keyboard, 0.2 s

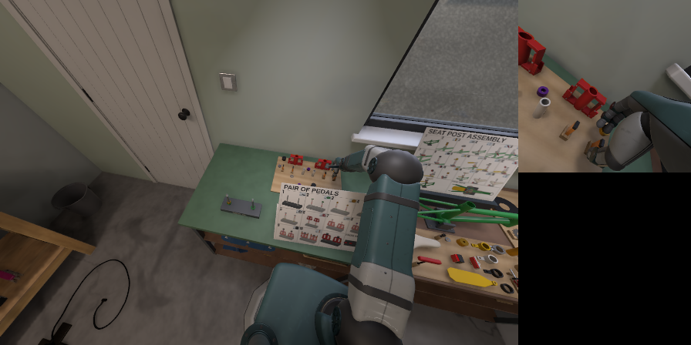R 424 769 602, 0 100 1, 34 -1 94, 33, tips 15 23 124, 24 71 126, 7 71 125. Base. Head 25 52. Camera 858, 0 79 62, 100 0 0

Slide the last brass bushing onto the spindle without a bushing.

> d11 f6 w13 e1
